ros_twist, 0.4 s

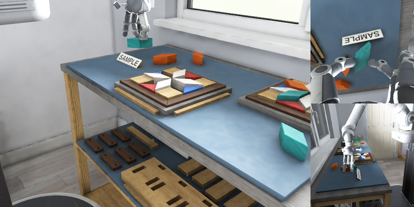R 600 147 114, 1 0 -100, 28 96 1, 32, tips 0 -30 158, 30 107 170, 0 26 161, -30 107 170. Base. Camera -117 -844 375, 57 71 -42, 78 -63 0

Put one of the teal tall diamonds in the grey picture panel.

twist: {linear: {x: -0.123, y: -0.233, z: 0.034}, angular: {x: 0.00, y: 0.01, z: 0.20}}
gripper: {position: 0.017}
thumb: {thumb_x: 0.000, thumb_y: 0.000, thumb_z: 0.000}
index: {index_x: 0.000, index_y: -0.017, index_z: 0.009}
middle: {middle_x: 0.000, middle_y: 0.000, middle_z: 0.000}
ring: {ring_x: 0.000, ring_y: -0.012, ring_z: 0.004}
cmd_vel: {linear: {x: 0.000, y: 0.000}, angular: {z: 0.000}}
